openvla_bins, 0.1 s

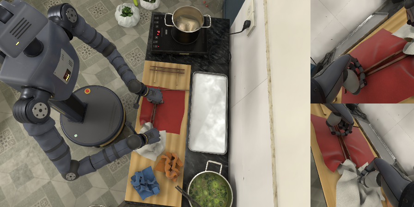R -20 184 1232, -1 30 95, 88 -45 16, 0, tips 15 39 126, 16 54 126, 7 44 71, -10 40 63, -21 39 57. L 8 -5 1310, 8 32 94, -99 -8 11, 0, tips 18 -37 106, 19 -53 108, 7 -44 64, -10 -42 57, -22 -41 52. Base. Camera 2007, 1 -31 -95

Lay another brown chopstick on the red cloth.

128 129 126 128 128 128 0 128 128 128 128 128 128 128 128 128 128 128 127 128 128 128 128 128 128 128 128 128 0 128 128 128 128 128 128 128 128 128 128 128 128 128 128 128 128 128 128
